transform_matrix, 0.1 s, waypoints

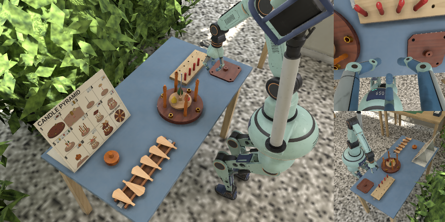R 355 -114 140, 0 1 -100, -58 -81 -1, 42, tips 0 -29 147, 25 15 146, -25 14 147. Base. Camera -79 1065 1186, 34 -55 -76, -84 -54 1
matrix: 0.813 -0.583 0.002 0.355 -0.583 -0.813 0.006 -0.114 -0.002 -0.006 -1.000 0.140; gripper: 0.042; thumb: 0.000 -0.029 0.147; index: 0.025 0.015 0.146; middle: -0.025 0.014 0.147
base: 0.000 0.000 0.000

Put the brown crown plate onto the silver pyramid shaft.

matrix: 0.719 -0.694 0.004 0.332 -0.694 -0.720 -0.005 -0.257 0.007 0.001 -1.000 0.079; gripper: 0.041; middle: -0.025 0.015 0.147
